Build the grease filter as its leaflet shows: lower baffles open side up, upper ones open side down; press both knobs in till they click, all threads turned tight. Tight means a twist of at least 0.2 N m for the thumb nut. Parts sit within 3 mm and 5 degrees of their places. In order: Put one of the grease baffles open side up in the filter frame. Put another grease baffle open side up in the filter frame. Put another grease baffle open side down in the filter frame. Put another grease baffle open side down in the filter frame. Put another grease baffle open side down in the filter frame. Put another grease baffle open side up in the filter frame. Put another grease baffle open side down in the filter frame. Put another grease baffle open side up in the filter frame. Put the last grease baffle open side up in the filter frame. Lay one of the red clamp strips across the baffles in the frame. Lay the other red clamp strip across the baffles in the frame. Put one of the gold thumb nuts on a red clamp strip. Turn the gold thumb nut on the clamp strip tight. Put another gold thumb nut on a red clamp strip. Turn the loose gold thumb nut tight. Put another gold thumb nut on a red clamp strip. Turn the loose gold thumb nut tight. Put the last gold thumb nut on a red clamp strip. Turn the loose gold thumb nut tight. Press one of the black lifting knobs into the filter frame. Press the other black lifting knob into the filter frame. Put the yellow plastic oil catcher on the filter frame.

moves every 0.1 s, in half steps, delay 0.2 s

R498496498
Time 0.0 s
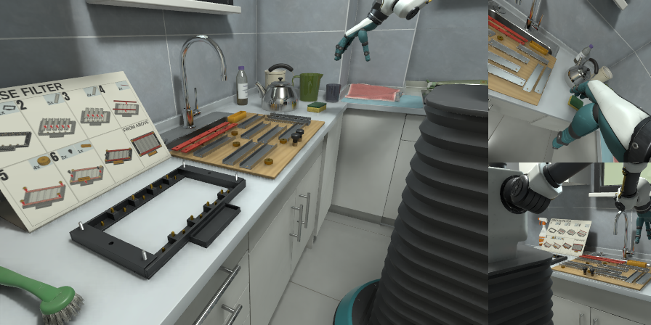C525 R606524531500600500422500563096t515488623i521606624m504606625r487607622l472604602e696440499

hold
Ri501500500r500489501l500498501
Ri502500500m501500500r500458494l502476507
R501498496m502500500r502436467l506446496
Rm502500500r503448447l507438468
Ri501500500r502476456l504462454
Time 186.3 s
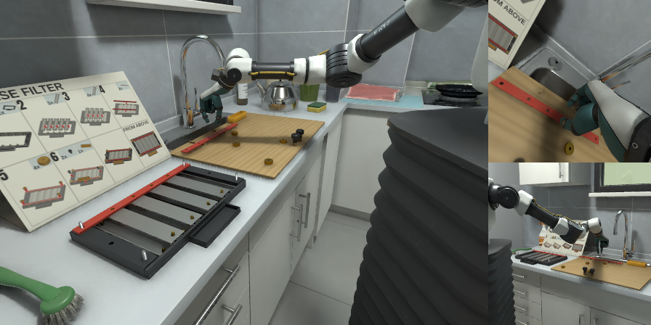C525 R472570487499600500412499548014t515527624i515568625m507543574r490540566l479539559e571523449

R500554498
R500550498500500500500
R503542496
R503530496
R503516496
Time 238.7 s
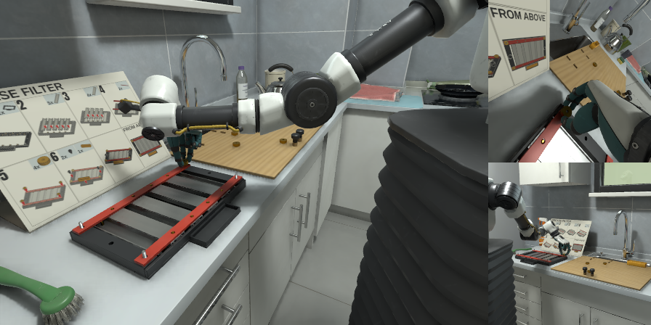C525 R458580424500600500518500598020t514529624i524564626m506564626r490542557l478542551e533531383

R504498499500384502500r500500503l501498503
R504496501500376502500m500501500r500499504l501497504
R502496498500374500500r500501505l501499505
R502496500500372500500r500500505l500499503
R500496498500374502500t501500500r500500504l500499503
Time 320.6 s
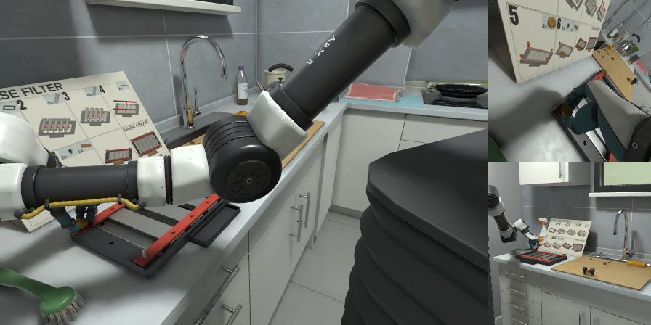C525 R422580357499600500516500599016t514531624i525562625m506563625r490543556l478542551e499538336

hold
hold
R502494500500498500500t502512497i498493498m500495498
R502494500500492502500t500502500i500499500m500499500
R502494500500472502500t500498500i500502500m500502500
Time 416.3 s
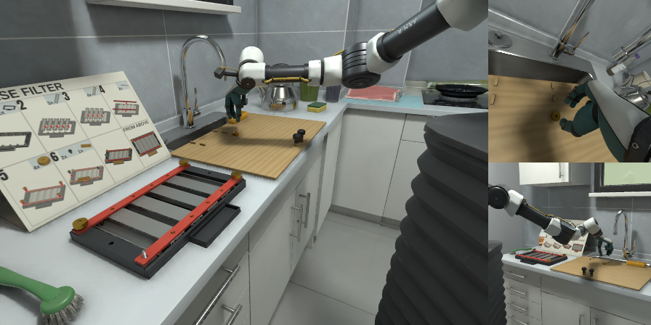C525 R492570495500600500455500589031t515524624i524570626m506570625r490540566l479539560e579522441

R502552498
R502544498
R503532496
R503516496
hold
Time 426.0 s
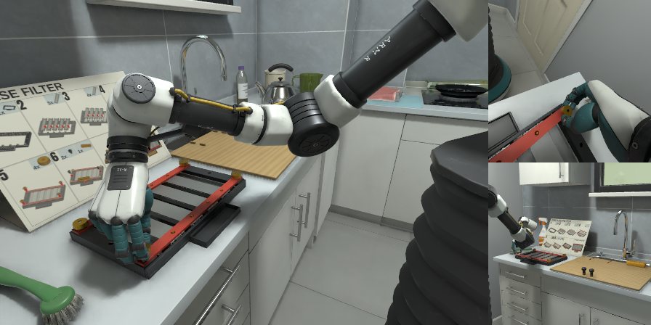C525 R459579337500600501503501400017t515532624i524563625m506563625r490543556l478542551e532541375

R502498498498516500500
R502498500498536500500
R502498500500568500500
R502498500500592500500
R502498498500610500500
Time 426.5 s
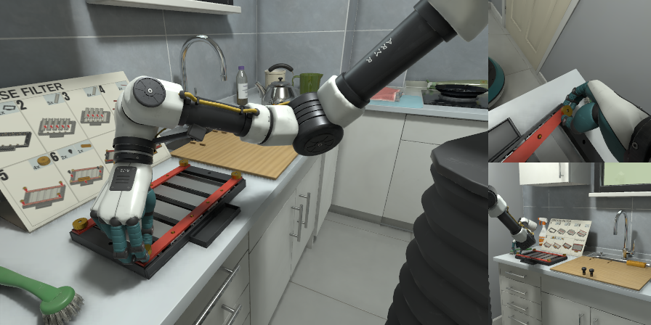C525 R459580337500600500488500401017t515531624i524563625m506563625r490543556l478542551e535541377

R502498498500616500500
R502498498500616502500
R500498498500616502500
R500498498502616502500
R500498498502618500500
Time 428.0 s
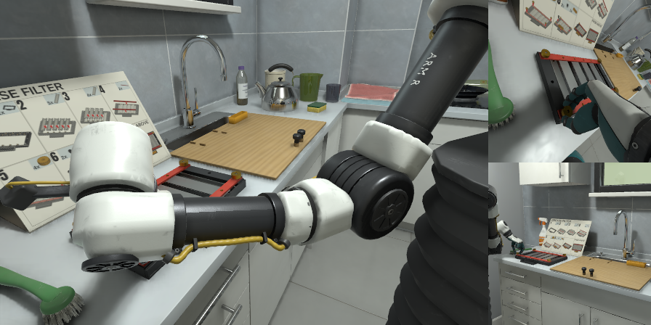C525 R459580336500600499481501598017t513531624i524562625m506563625r490543556l478542551e541551330

hold
R502496500t503514496i499495498m500495498
R502496500500498500500t501506498i499498499m500498499
R502494500500494500500t500499500i500501500m500501500
R502494500500476500500t500497500i500503500m500503500
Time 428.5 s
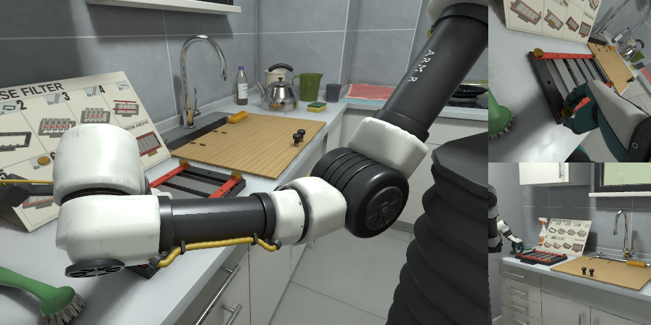C525 R459580336501600500487501599017t514531624i524562625m506563625r490543556l478542551e539549329

R502494498500454500500t500496500i500504500m500504500
R504496499500424500500
R504498499500400500500m500501500
R504498501500384502500i500501500r500498504l500499503
R502496500500380502500t501500500i500501500m500501500r500499504
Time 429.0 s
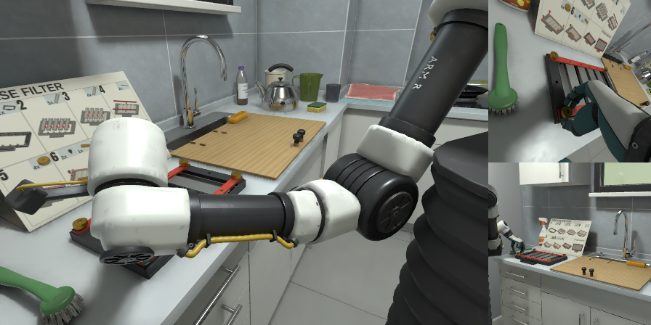C525 R459579337501600499452501588026t513526624i524566625m506567625r490543556l478542551e544553332

R502496500500378502500r500498507l501498506
R502496500500378502500
R502496500500378500500t501500500r500500504l500500503
R502496498498380500500r500500502l500500502
R502496498498382500500r500500502l500500502
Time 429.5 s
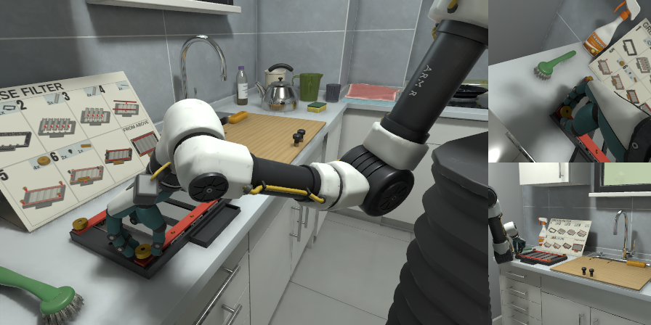C525 R459579337500600501400500508027t514526624i524567625m506568625r490541563l479539557e555559352

R502498498498384500500
R502496498498384500500
R500496498498384498500r500499501
R498494500496384497500
R498496500496384497500
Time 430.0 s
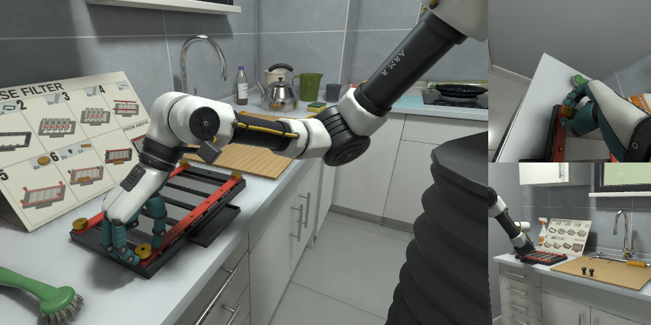C525 R459580337499600502437501423027t515526624i524567625m506568625r490541565l479539559e548549380

R500494500498382498500
R500494498498380498500
R503494496498398498500
R505494495498438498500
hold
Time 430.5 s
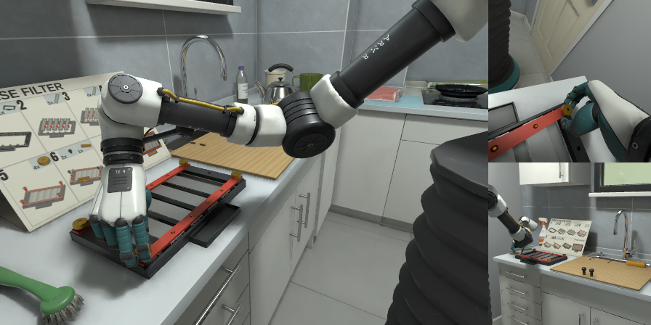C525 R458580337499600500526501404027t515526624i524568625m506568625r490540566l479539559e529540372

R504494501
hold
Rt500504500i500496500m500496500
R502496498500504500500
R502498498500508500500i500496500
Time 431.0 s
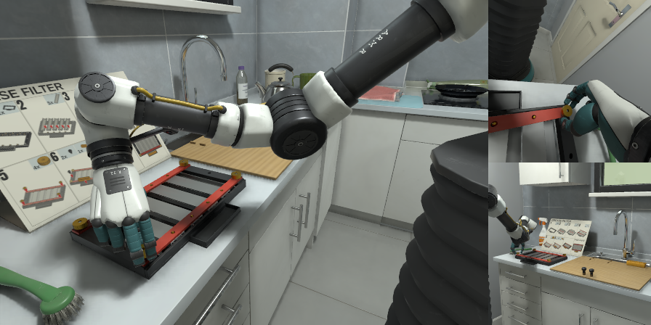C525 R459579337500600500543500410027t515526624i524568625m506568625r490540566l479539559e523537365

R502498500500526500500t500503500i499501500m500496500
R502498500500548500500t500499500i499500500m500501500
R504498501502580500500t501506498i499496499m500498499r500501499
R504496501502604500500t502513496i499492498m500495498r500500497l500500497
R504496501500616502500t502518494i499489497m500492497l501500497
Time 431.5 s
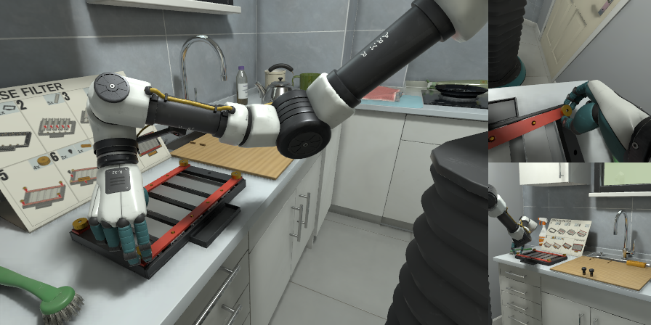C525 R458580337500600500523500403021t515529624i524566625m506565625r490540566l479539559e526539369

R504496499500618502500r500500497
R502496498500616502500i498489497m499492497r500500497l501501498
R503496496500616502500r500500497l500500498
R503496496500618502500i498490497r500500497l500500498
R501496496500616502500r500500497l500500498
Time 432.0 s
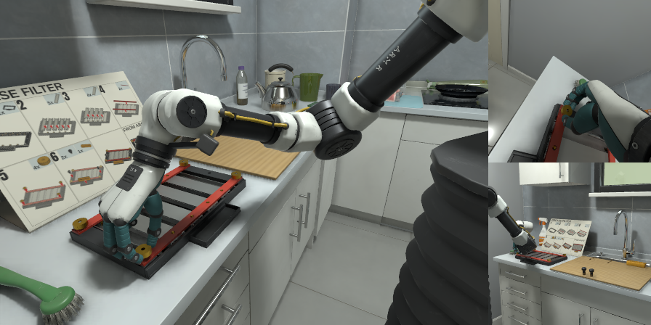C525 R459580337501600501435501424017t515532623i524564625m506563624r490540562l479540556e545546382

R500496498502618500500
R500494498502622500500t503517495r500501498l500501498
R500496498502622500500
R500496498504622501500
R500496498504622499500r499501499l500501499
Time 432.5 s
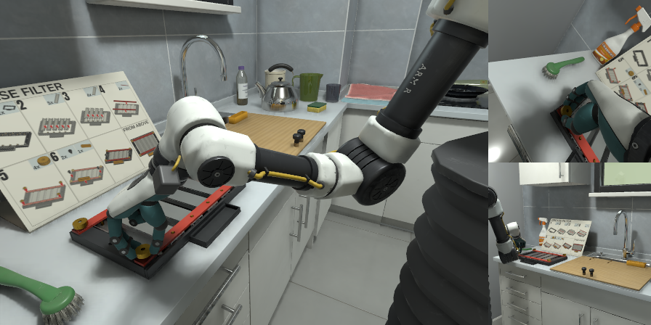C525 R459580337501600499401501511017t515531624i524563625m506562624r490540558l479541553e555558359

R500494498502624498500
R498496498502622498500
R498494498502622498500r500501499
R500494498504594499500
R500494498502552498500
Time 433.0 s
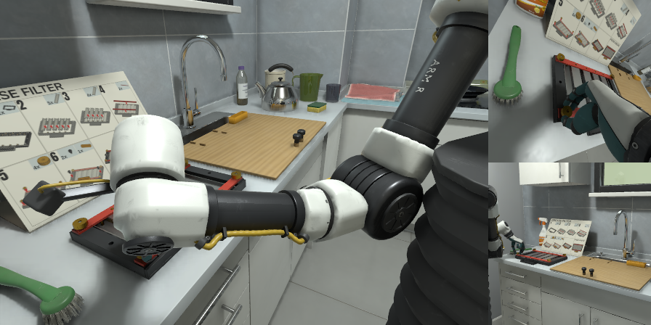C525 R459580337500600499455501589017t514531624i524562625m505562624r490541557l478542551e547555334

R502494500502518500500
R502494500
hold
R500494500500498498500t503513496i499495498m500496498
R500494500500496498500t501504499i500498499m500499499
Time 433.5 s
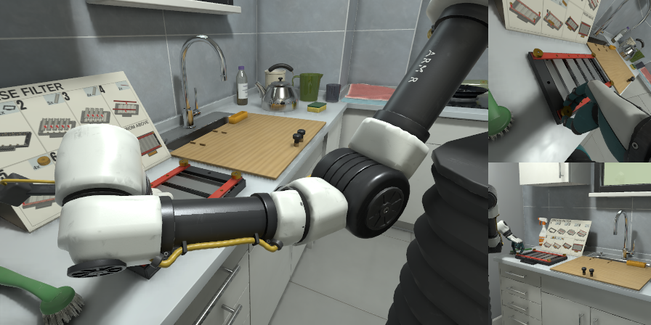C525 R459580337500600500487500599017t514531624i524563625m505562624r490542556l478542551e539550329

R500496500500488498500t500499500i500501500m500501500
R502496500500470500500t500497500i500503500m500503500
R502496498500446500500t500497500m500503500
R504496499500416500500
R504498501500392500500i500501500
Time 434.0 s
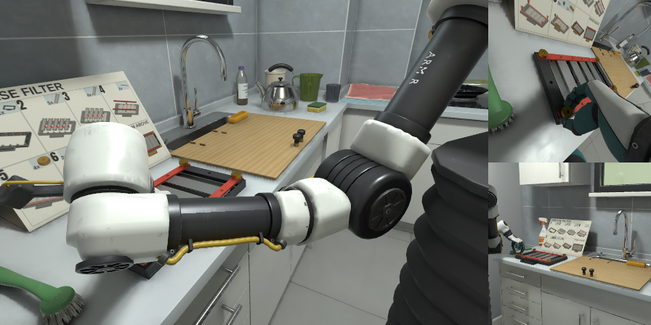C525 R459580337500600499475501597022t513528624i524565625m505565624r490542556l478542551e540550330

R504496501500382500500t501499500i500501500m500501500r500499502l500499501
R504496501500378500500i500502500r500498506l500500503
R502496500500378502500m501501501l500499503
R502498500500378502500m501501501l501497504
R502496498500380502500i500500501r500500502l501498504
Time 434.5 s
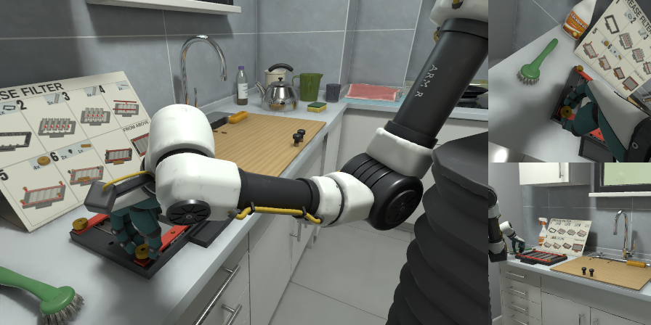C525 R459579337501600500409501541026t514526624i524567625m505567624r490540560l478541553e553558343

R502496498498382500500t501500500m500501500r500500502
R502496498498382500500r500500502
R502496498498382498500r500500502l500500502
R502498498498382498500r500500502
R500496500498382498500
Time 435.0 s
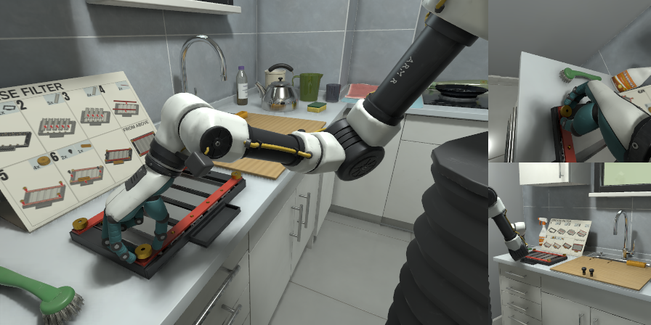C525 R459580337500600502415501448027t515526624i524568626m506568625r490540564l479539558e552553373

R498496500496384499500
R498494498496384499500
R500494498498382498500
R500494498500382498500
R503494496498408498500
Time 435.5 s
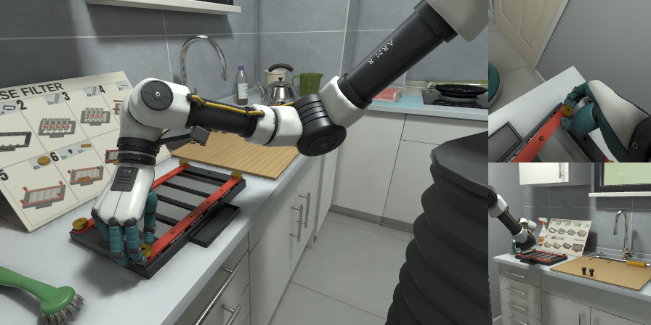C525 R459580337499600501494501400027t515526624i524568626m506568625r490540566l478539559e536542379

R505494497498450498500
hold
hold
hold
R502496498500504500500t500504500i500493499m500495500
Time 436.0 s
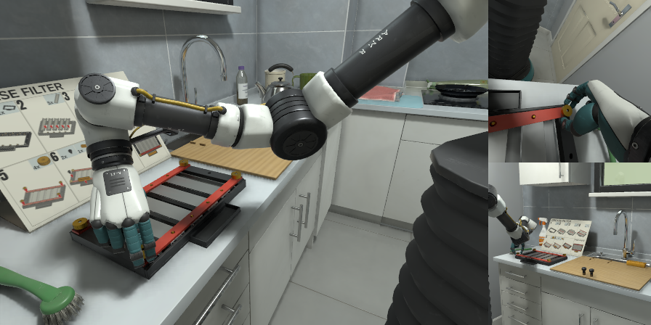C525 R459580337499600500543500410027t515526624i524568626m506568625r490540566l478539559e523537365

R503496496500510500500
R502496498500528500500i500494500m500495500
R504496501502550500500t500500501i499500500m500495500
R504498503502582500500t500499500m500495500
R504498501500606500500t500503499i499496499m500498499
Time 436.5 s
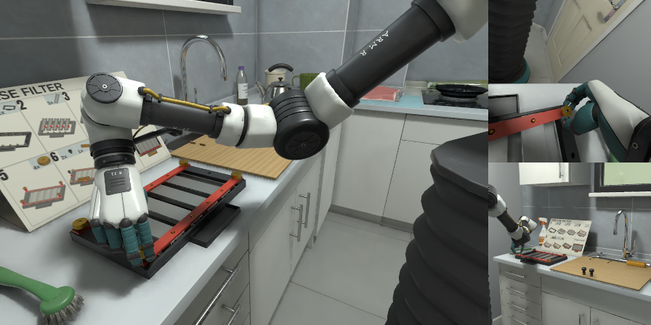C525 R459580337500600500533500405020t515528624i524563626m506563625r490540566l478539559e525538367

R504498501500618500500t501510497i499491498m500495497r500500498l500500499
R504496501500618502500t502518495i499488497m500492496r500500497l501500497
R502496500500616502500t503518494i498488496m499490495
R502496498500618502500t503518494i498488496m499489495r500500497l501501497
R502496498500618502500m499489496r500500497l501501498
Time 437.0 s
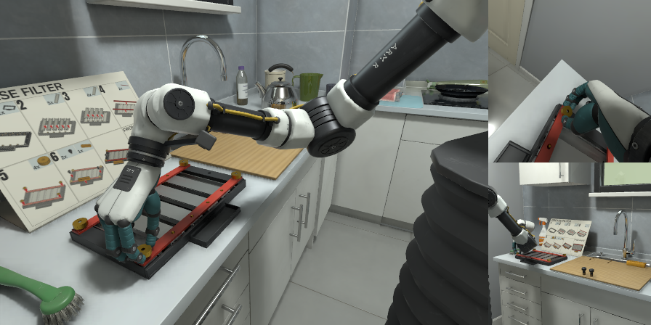C525 R459580337500600501450501414017t514531624i524562626m507563625r490540564l479539557e542544381

R502496498500618502500m500490496l501501498
R502496498502618500500r500500497l500500498
R502496498502622500500
R502496498502622500500r500501497l500500498
R502496498502622500500
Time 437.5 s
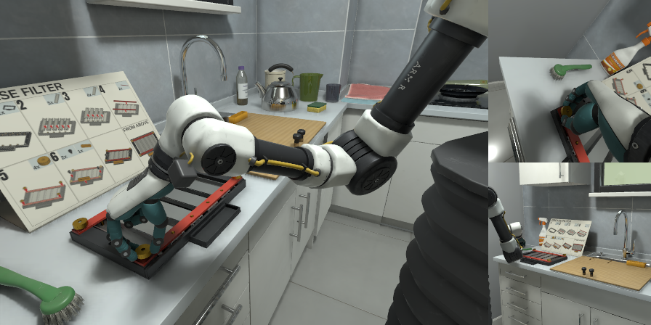C525 R459580337501600499400501493017t515531624i524562626m506562625r490540560l479540554e555556365

R502496498502622498500
R502496498502624498500m499491496r500501499l500501499
R501496496502624498500
R501496496502622498500
R502494498502590498500m500492497r499501499l500501499
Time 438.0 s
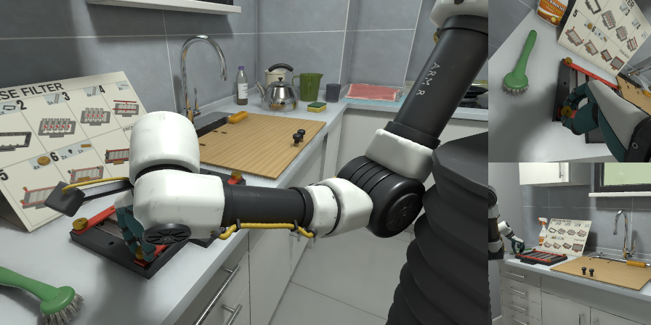C525 R459580337500600499441501580017t515530624i524562626m506562625r490541557l479541552e550556337

R502494498502546498500
Rr499501499
R502494498500502500500t502512497i498492498m500494498r500501499
hold
hold
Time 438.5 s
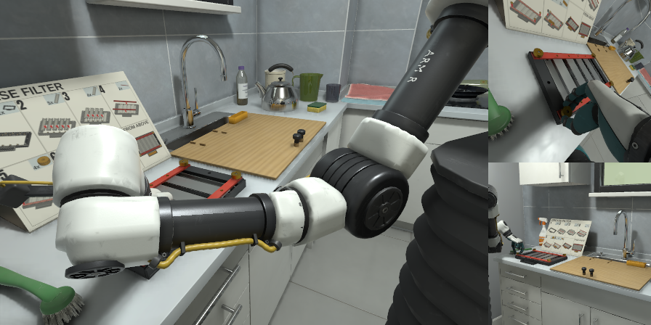C525 R459580337501600500487500599017t515530624i524562626m506562625r490542556l478542551e539549329

R502496498500496500500t501508498i499494498m500496498
R502498498500490500500t500502499i500499499m500499499
R502498498500472500500t500499500i500502500m500501500
R502496498500448500500t500497500i500504500m500504500
R502496500500418500500t500496500i500504500m500504500
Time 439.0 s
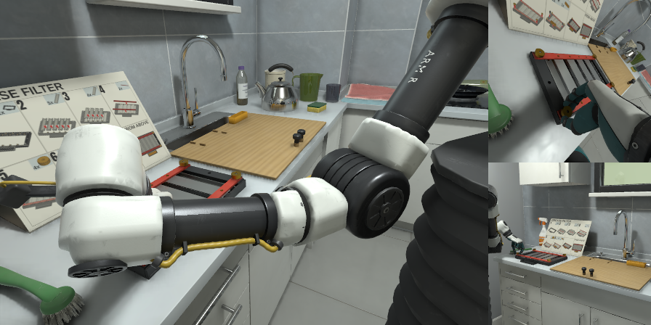C525 R459580337501600500483500599019t514529624i524563626m506563625r490543556l478542551e539550329

R504498501500394500500m500503500
R504498503500382500500t500499500i500503500m500502500r500499501l500500501
R504496501500380502500r500498504l500498504
R502496500500380502500i500501500r500497505l500499503
R502496500498378502500r500499506l501498505
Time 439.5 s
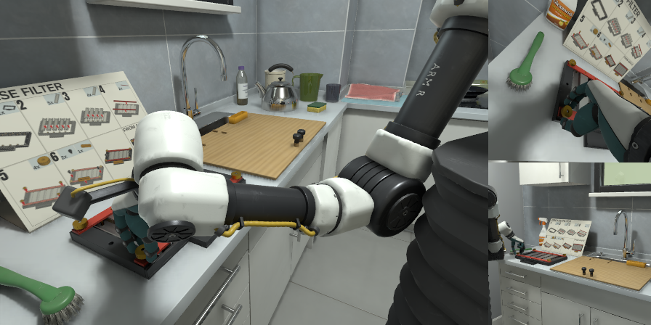C525 R459580337501600500420501560027t514526624i524568626m506568626r490542556l478542551e551557338

R502496500498378500500l501500503
R502496500498382500500r500499503l500500503
R502496498498384500500r500500502l500500502
R502496498498384500500r500500502
R502496500498384500500r500500502l500500501
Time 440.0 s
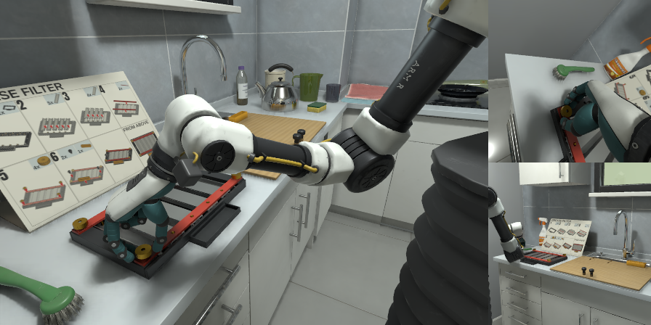C525 R459580337500600501406501466027t514526624i524569626m506568626r490540563l478540557e554556367

R500496500498384500500r500500502l500500501
R500496500498384498500
R500496500498384498500
R500494500498382498500
R500494498498380498500l501499501
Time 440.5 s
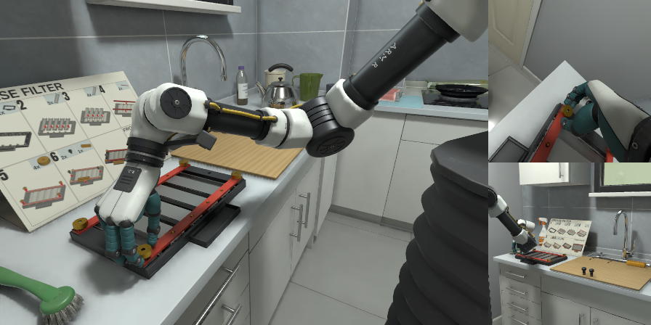C525 R459580337499600502473502404027t514526624i524569626m506568626r490540566l478540559e541544381

R503494496498404498500
R505494497498446498500
hold
R504494501
hold
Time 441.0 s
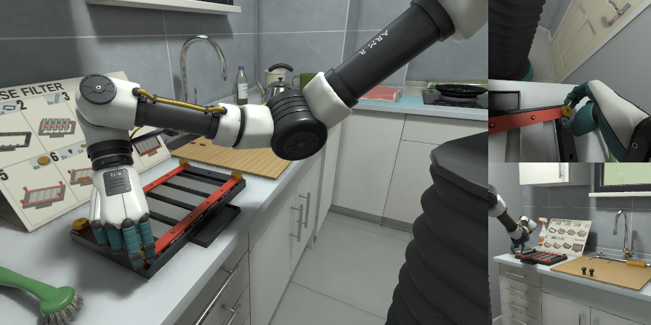C525 R459580337499600500543500410027t514526624i524569626m506568626r490540566l479539560e524538365

Rt501504501i500493500m500495500
R502498498500504500500
R502498498500512500500t501504500i500493499m500494499
R502498500502530500500t500503500i500499500m500494500
R502498500502554500500t500503499i499497499m500499499
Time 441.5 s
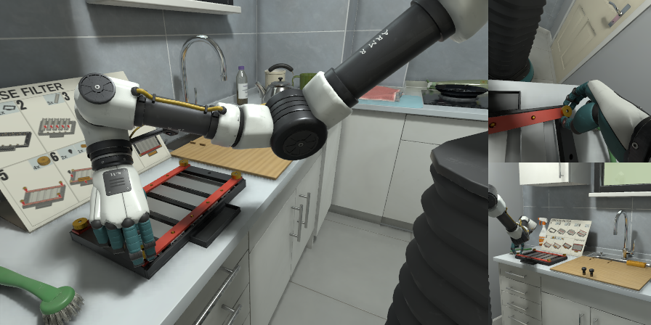C525 R459580337500600500542500409021t515529625i524564626m506564626r490540566l479539560e523537365

R504496503500584500500t501511497i499493498m500497498r500500498l500500499
R504498503500608500500t502518495i498489497m500494497r500500497l500500497
R504496501500616502500t503521493i498487496m500490496l501500497
R504496499500618502500t504519494r500500497
R504496499500618502500r500500497l501501497
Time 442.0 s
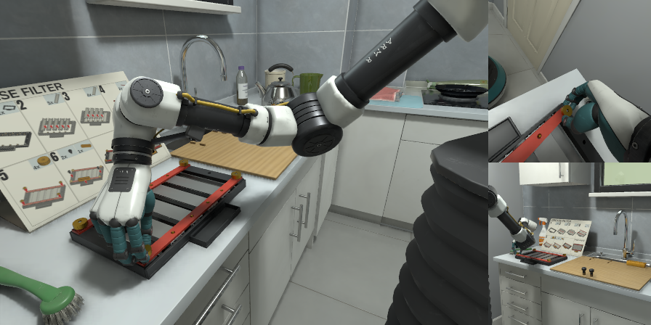C525 R459580337501600501484501401017t514532624i525563626m506563625r490540564l479539558e534541377

R503496496500618502500
R503496496500618502500r500500497l500500498
R503496496500616502500r500500497l500500498
R502496498502620500500
R502496498502622500500
